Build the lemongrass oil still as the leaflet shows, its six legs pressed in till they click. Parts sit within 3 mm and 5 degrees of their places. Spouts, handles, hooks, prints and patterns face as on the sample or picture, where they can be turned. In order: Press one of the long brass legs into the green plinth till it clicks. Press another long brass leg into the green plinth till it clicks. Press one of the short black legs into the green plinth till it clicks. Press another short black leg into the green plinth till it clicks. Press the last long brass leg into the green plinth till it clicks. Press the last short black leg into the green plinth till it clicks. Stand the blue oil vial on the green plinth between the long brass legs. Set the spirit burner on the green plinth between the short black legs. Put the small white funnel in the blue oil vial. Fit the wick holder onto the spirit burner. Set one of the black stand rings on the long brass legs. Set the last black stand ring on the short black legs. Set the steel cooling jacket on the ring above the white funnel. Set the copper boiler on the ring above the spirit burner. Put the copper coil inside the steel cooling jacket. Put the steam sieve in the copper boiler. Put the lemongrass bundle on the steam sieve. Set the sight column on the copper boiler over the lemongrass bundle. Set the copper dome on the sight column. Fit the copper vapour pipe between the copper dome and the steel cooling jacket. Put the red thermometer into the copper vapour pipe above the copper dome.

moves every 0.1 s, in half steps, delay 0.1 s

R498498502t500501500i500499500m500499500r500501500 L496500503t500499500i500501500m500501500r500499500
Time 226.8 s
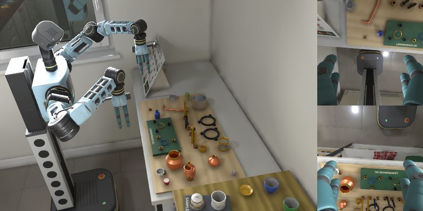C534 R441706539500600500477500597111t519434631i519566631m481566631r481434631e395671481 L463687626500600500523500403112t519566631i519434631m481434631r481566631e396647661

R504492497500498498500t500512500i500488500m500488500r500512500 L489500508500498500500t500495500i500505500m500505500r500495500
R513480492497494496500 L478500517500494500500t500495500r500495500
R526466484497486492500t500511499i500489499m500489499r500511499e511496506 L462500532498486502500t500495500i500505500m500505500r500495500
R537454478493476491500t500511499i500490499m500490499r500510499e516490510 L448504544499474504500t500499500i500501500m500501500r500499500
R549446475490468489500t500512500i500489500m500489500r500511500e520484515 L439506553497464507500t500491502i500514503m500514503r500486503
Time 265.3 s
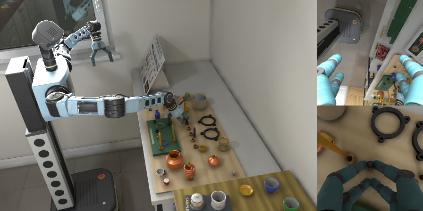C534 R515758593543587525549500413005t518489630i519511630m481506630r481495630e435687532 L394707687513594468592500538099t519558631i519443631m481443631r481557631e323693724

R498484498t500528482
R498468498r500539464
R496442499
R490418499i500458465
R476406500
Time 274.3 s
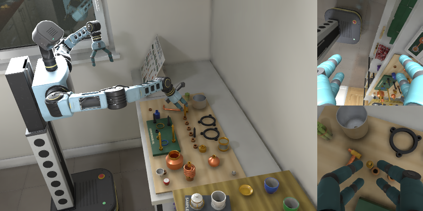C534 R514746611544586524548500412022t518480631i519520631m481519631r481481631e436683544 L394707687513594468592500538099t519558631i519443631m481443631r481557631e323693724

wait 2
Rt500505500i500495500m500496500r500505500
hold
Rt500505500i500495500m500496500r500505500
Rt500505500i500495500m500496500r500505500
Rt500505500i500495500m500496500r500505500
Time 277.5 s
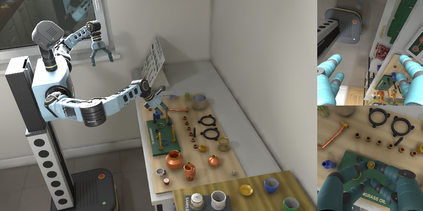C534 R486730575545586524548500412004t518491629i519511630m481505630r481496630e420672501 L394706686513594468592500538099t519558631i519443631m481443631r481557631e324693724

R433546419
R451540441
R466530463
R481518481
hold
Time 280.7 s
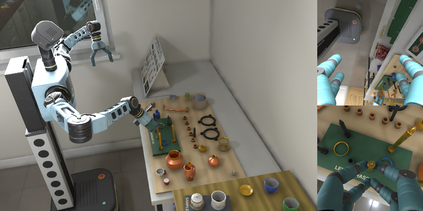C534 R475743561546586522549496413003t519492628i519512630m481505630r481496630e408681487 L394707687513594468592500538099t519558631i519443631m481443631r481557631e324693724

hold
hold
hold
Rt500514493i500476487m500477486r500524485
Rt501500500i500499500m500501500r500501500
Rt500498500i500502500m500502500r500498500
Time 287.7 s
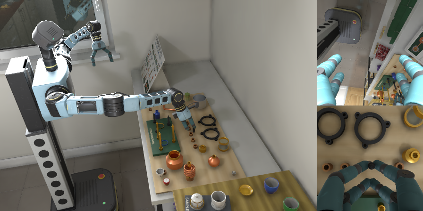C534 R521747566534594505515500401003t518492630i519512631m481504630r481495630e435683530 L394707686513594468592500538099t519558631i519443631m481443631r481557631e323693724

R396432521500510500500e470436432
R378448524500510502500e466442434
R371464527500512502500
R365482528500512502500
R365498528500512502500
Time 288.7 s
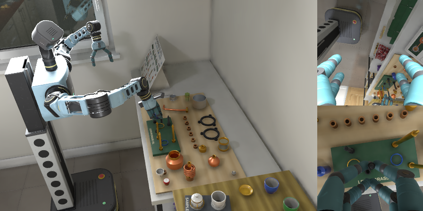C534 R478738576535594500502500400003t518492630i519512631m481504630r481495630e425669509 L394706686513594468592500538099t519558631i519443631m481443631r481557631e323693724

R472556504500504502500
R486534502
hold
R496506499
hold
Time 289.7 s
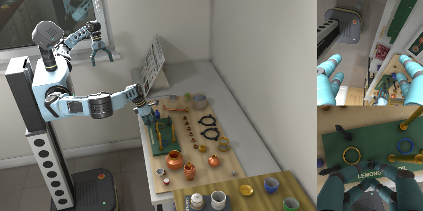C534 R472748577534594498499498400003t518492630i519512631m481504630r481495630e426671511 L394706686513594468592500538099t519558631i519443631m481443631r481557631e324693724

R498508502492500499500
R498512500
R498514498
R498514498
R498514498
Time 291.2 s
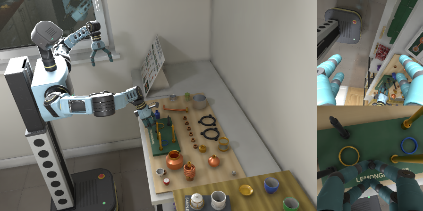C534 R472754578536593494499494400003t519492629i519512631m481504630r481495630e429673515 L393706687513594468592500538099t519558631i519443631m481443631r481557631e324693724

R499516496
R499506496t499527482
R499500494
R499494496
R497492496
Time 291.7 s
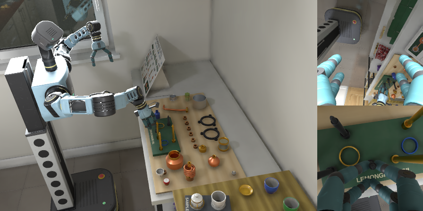C534 R472754578535593493499493400003t519493628i519513631m481504630r481495630e429673515 L394707687513594468592500538099t519558631i519443631m481443631r481557631e324693724

R497492496
R497492496
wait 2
Rt500515493i500473486m500477486r500523486
Rt500501500i500501500m500501500r500501500
Rt500498500i500502500m500502500r500498500
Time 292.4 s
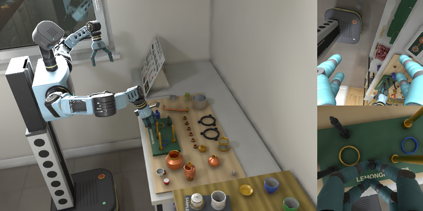C534 R472754578534594494499494400004t519493629i519513632m481505630r481495630e429673515 L394706687513594468592500538099t519558631i519443631m481443631r481557631e324693724

Rt500497499i500504499m500503499r500496499
Rt500490500i500509499m500512500r500487500
Rt500485500i500509499m500514500r500486500
Rt500489502i500505500r500488501
Rt500496501m500507500
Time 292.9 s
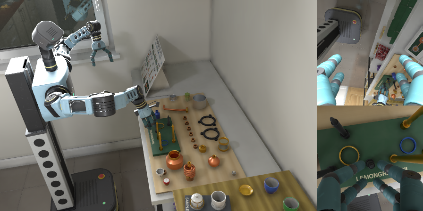C534 R472753578534594493499494400023t519481630i519522631m481516631r481484630e428672515 L394706686513594468592500538099t519558631i519443631m481443631r481557631e324693724

hold
Rr500498500
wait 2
R498492498
R498480498
R500458498
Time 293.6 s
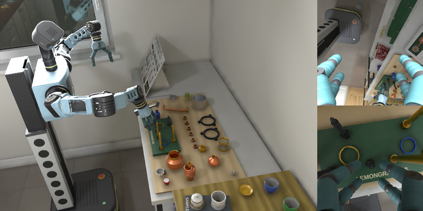C534 R472753578534594493499494400029t519477631i519523631m481523631r481477631e428672515 L394706686513594468592500538099t519558631i519443631m481443631r481557631e324693724

R500434498e489468494
R500408500500500502500
R499388506501500508500
R498386516502502512500
R499400533502500516500
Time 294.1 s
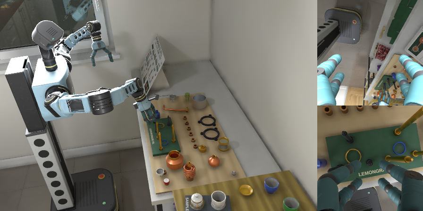C534 R472739578533594494499494400029t519477631i519523631m481523631r481477631e426667513 L394706686513594468592500538099t519558631i519443631m481443631r481557631e323693724

R500426555502500516500
R499458575503500518500
R500494593505502519500
R499526605505502521500
R500552609505500523500
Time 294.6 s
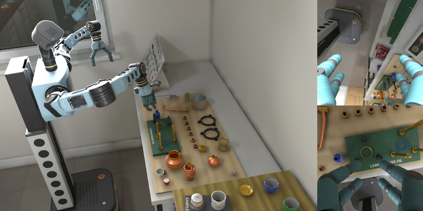C534 R472726589522597495499495400029t519477631i519523631m481523631r481477631e429663523 L394706686513594468592500538099t519558631i519443631m481443631r481557631e324693724

R499572605505500523500
R498584595507500523500
R498588579507502519500
R498582557506500515500
R499566535503500510500
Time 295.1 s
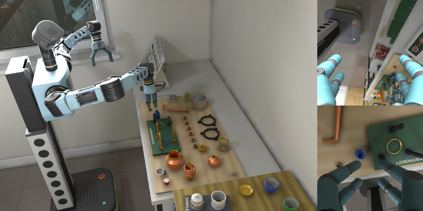C534 R472739610505600498499498400029t519477631i519523631m481523631r481477631e434672543 L394707687513594468592500538099t519558631i519443631m481443631r481557631e323693724

R499548518503500506500
hold
hold
hold
hold
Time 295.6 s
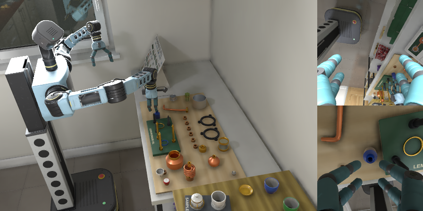C534 R472749615500600500499500400029t519477631i519523631m481523631r481477631e435678549 L394707687513594468592500538099t519558631i519443631m481443631r481557631e323693724

hold
R499510496
R499520496e499502504
R497528496e501510508
R497530496e501512506
R497526496e501514504
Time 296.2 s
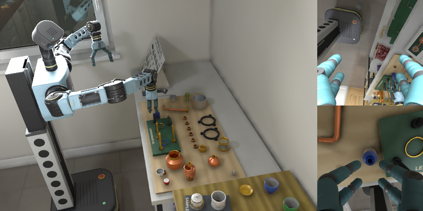C534 R472751615500600500498500400029t519477631i519523631m481523631r481477631e435679549 L394707687513594468592500538099t519558631i519443631m481443631r481557631e323693724

R500520498e499508504
R498512498e501508504
R498506498e501506504
Re500504502
hold
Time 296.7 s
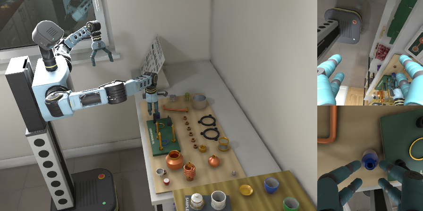C534 R472755615500600500499500400029t519477631i519523631m481523631r481477631e435680550 L394706687513594468592500538099t519558631i519443631m481443631r481557631e324693724

hold
Rt500507500i500496500
Ri500497501
Ri500497501
Ri500496500
Ri500495499
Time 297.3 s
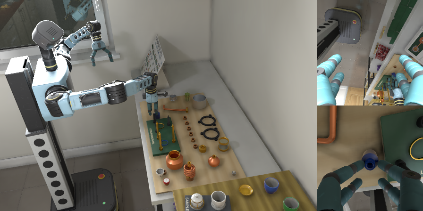C534 R472755615500600500499500400020t519484631i519520632m481523631r481477631e435681550 L394707687513594468592500538099t519558631i519443631m481443631r481557631e324693724

Ri500495499
Ri500495499
Ri500496500
Rt500501500i500496500
Ri500496500
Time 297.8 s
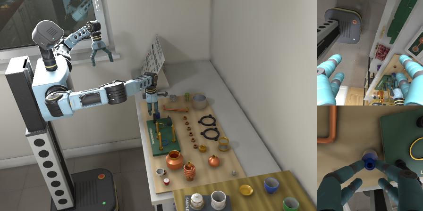C534 R472755615500600500499500400014t519484631i519515631m481523631r481477631e435681550 L394707687513594468592500538099t519558631i519443631m481443631r481557631e324693724

Rt500503500i500495499
Rt500503501i500494499
Rt500504500i500494498
Ri500493497
R500498498t500505498
R500486498
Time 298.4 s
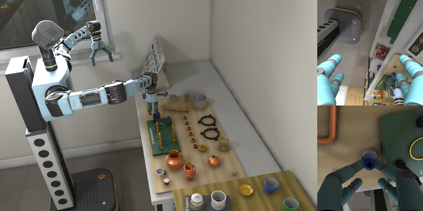C534 R472755615500600500499500400012t519484632i519513632m481523631r481477631e435680550 L394707687513594468592500538099t519558631i519443631m481443631r481557631e324693724

R498470498
R497444496
R499424494502502500500
R503408481506506501500
R509400466510514501500
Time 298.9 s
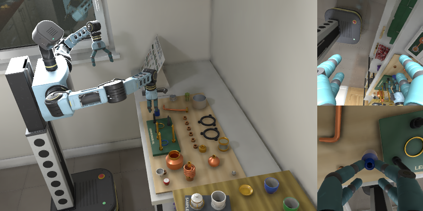C534 R472748615500600500498500400012t519485632i519514632m481523631r481477631e435677549 L394707687513594468592500538099t519558631i519443631m481443631r481557631e324693724

R514394445512524502500
R519392426517530504500
R523396410517536504500
R528404399517538504500
R528416387513538504500e473470411
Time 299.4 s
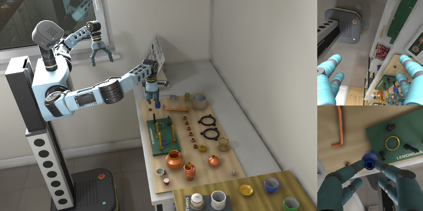C534 R475728604500600509483509402012t519485632i519514632m481523631r481477631e433669535 L394707687513594468592500538099t519558631i519443631m481443631r481557631e324693724

R529428381509538505500e472480417
R530444372505538505500e471488423
R531462368503538506500e473500429
R529488366499538506500e474506435
R525516371495536507500e477514443
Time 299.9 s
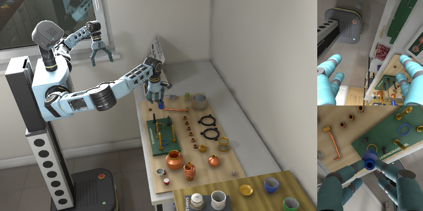C534 R481714581501599516457515411012t519485632i519514632m481523631r481477631e428665517 L394707687513594468592500538099t519558631i519443631m481443631r481557631e323693724

R519550384493536507500e481520452
R512580403489536506500
R504606429486536504500
R497622454482536505500
R493624477482532503500
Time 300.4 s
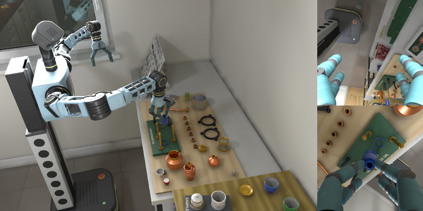C534 R485724559500599511436509424012t519485632i519514632m481523631r481477631e424670507 L394706686513594468592500538099t519558631i519443631m481443631r481557631e324693724

R489616492482528501500
R488594500486520500500
R490568503492512499500
R492540503
hold
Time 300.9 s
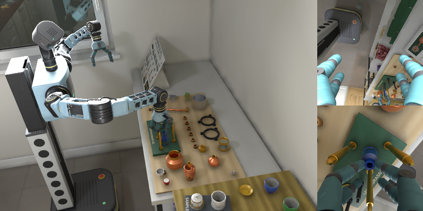C534 R484746557499600501423500436012t519485632i519514632m481523631r481477631e426676509 L394706686513594468592500538099t519558631i519443631m481443631r481557631e324693724

hold
hold
hold
R498504500502500498500
R496508501501500496500
R496512501
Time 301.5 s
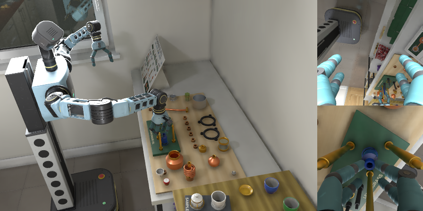C534 R484749557500600500423500437012t519485632i519514632m481523631r481477631e426676509 L394706686513594468592500538099t519558631i519443631m481443631r481557631e324693724

R496512501
R498512500
R498512500
R498510498
hold
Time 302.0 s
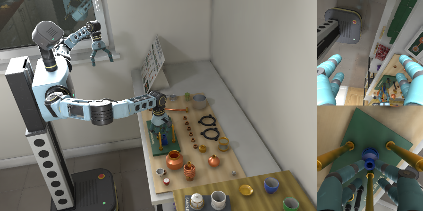C534 R484751557502600501423502437012t519485632i519514632m481523631r481477631e426677508 L394706686513594468592500538099t519558631i519443631m481443631r481557631e324693724

hold
hold
Rt500500499i500499500 L511500492500498500500t500489500i500512500m500512500r500488500
Rt500501500i500501500 L527502488502494500500
Rt500498500i500502500m500502500r500498500 L549508479506484501500t500489500i500511500m500511500r500489500
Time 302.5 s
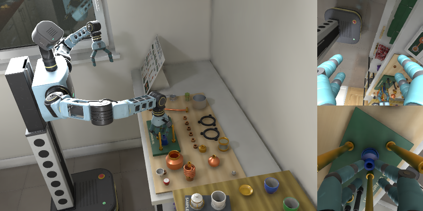C534 R484752557502600501423502437013t519484631i519514632m481523631r481477631e426678508 L395707686513594468592500539088t519552631i519448631m481448631r481552631e324693724

Rt500496500i500504500m500505500r500495500 L567516474509474505500t500489500i500511500m500511500r500489500
Rt500487499i500514499m500511500r500489500 L580526468513464506500t500489500i500511500m500511500r500489500
R498496500t500477499i500525499m500521500r500479500 L590534465513458508500t500489500i500511500m500511500r500489500
R492486503502502500500t500469499i500533499m500531500r500470500 L593540462515454508500t500492499i500513499m500513499r500487499
R483472511502502502500t500471500i500531500m500530500r500470500 L595544462513454508500t500497500i500504500m500504500r500496500
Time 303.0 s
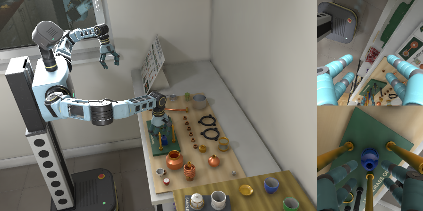C534 R483752557502600501423502437049t519466631i519532631m481538631r481462631e426678508 L409711681514597478582501557055t519535631i519464631m481464631r481536631e333680725

R465454523505506503500m500517500r500483500 L593548462513454508500t500489498i500515497m500515497r500485497
R447438538507510507500m500505499r500495499e488472490 L593550462513454508500t500501500i500498500m500498500r500502500
R429424553511514508500e486466488 L591554462512452510500t500503500
R414418561514516510500 L592556464510452511500t500505501
R405418569514518512500 L592558464510452513500
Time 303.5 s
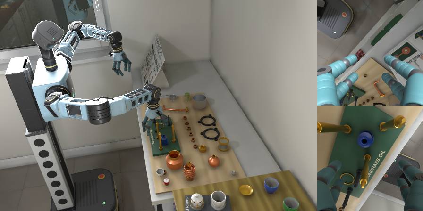C534 R475741564499600505419502442098t519442631i519557632m481558631r481442631e424674506 L428721674510599491561501580048t519532631i519469631m481469631r481531631e355664721

R401418569514520512500 L590558465510454513500i500499500m500499500r500501500
R399420571516520512500 L584558467508456511500
R398420574516520512500 L575556471506460511500
R396420574518518512500 L559548477505468507500
R394422574518518512500 L542538484503478504500
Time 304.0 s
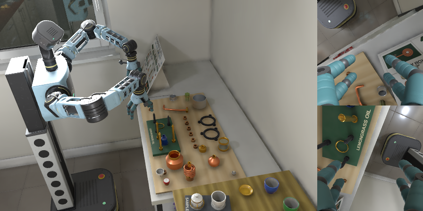C534 R456726578494599516412502453099t519442631i519558631m481558631r481442631e421668503 L445732668502600499534500594050t519533631i519467631m481467631r481533631e378660708

R394424576518518512500e491466507 L525524490
R394426576518520512500 L511514494500494500500
R398432574516518510500
R405440567515516508500
R423456554513512506500
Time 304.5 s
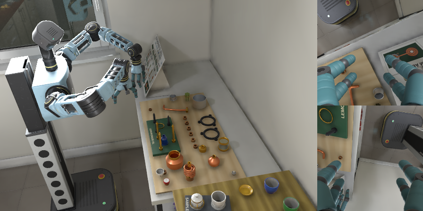C534 R436711593491596528406501465099t519442631i519558631m481558631r481442631e419662504 L450737667500600500527500596050t519533631i519467631m481467631r481533631e385662703

R443470541509508505500
R465482525
hold
R491496505
hold
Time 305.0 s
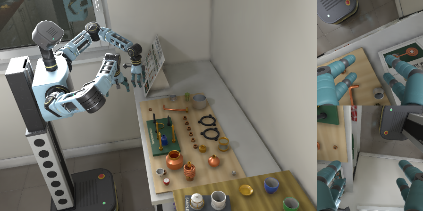C534 R427706600490594532405501469099t519442631i519558631m481558631r481442631e419658507 L450737667500600500527500596050t519533631i519467631m481467631r481533631e385662703

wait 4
L496498501
R498500500
hold
hold
hold
B503496498
B508488493
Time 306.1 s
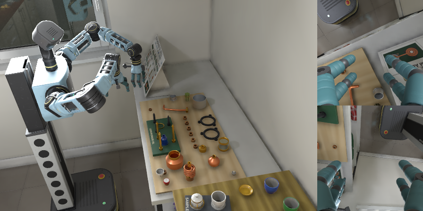C534 R427706600490594533405500469099t519442631i519558631m481558631r481442631e419658507 L449737667500600500527500596050t519533631i519467631m481467631r481533631e384662704

L502500498 B513479488
B518472484
B523465480
B527458477
B530452474
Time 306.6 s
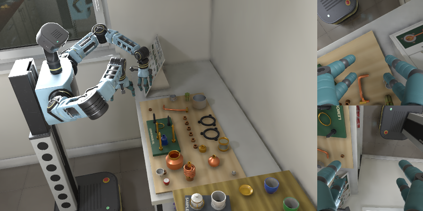C534 R437706586492594533403500474099t519442631i519558631m481558631r481442631e425658493 L463737651500600500532500595050t519533631i519467631m481467631r481533631e401663691

B533448471
B535446469
B536444468
B536443468
B535444469
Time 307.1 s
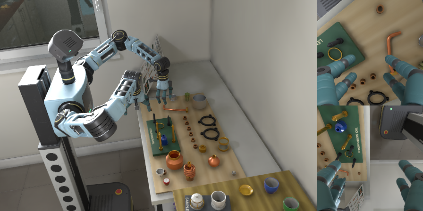C534 R459706550495594534401500485099t519442631i519558631m481558631r481442631e437658459 L493737612500600500542500591050t519533631i519467631m481467631r481533631e434663659

B534446470
B532449471
B529454474
B525460477
B522466481
